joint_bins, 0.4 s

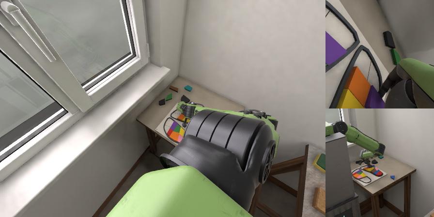R joints -31 49 97 -45 26, 296 -519 36, -17 -52 -84, 99 -9 -14, 16, tips 14 26 124, 15 70 125, 6 43 69, -10 41 61. Torso joints 832. Base. Head -49 56. Camera 97 -54 775, 37 -43 -82, -75 -66 0

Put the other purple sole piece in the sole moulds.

128 128 128 128 128 48 126 123 129 128 133 128 128 128 128 128 128 128 128 128 128 128 128 128
